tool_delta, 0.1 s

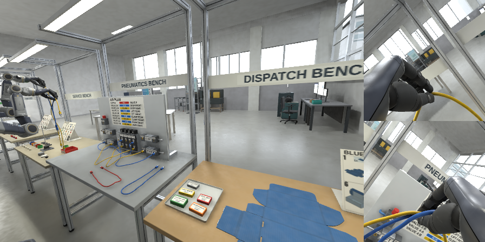R -1091 4 1309, 35 74 57, 39 -67 63, 0, tips 11 42 124, 18 54 126, 4 57 124, -13 50 122, -28 51 109. L -1357 -125 1530, 36 74 57, -40 67 -63, 0, tips 17 -40 126, 22 -55 127, 4 -54 123, -13 -49 122, -27 -51 109. Base. Camera 1416, -1 19 98, 100 6 0

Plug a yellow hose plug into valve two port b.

R500500500500500500501t507527488i502484493m500494497r500498499 L500500500t502469486i498517493m500503499 B501501500
